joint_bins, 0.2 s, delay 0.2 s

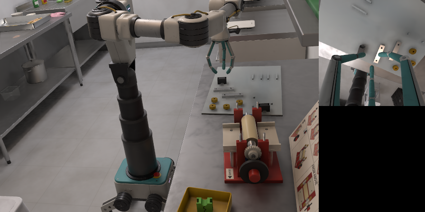R joints 88 20 -90 96 -93 90 -8, 460 41 97, 0 -1 -100, -12 -99 1, 48, tips 0 -30 199, 26 15 200, -26 15 199. Torso joints 384. Base. Camera 590 -1459 727, -26 85 -46, 97 22 -13

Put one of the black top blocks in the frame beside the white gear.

125 126 127 125 127 126 122 70 128 128 128 128 128 128 128 128 128 128 128 128 128
